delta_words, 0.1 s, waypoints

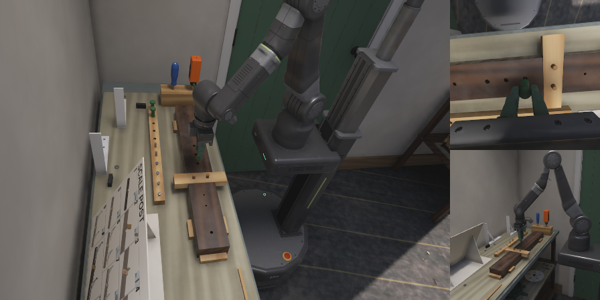R 40 742 751, 0 100 0, 21 0 -98, 20. Base. Camera 871, 12 69 71, 99 -17 0

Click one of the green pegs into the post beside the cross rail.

R down 5 near 1 tipaway 0 close 20 B500500500
